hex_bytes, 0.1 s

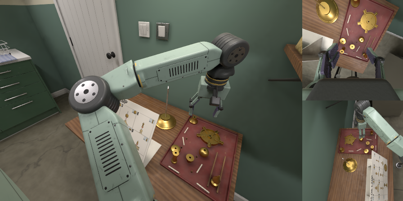R 208 326 370, 4 99 14, 96 0 -28, 79. Base. Camera 614, 0 59 81, 100 0 0

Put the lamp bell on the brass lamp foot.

8C28248D783C8747679E0800800800
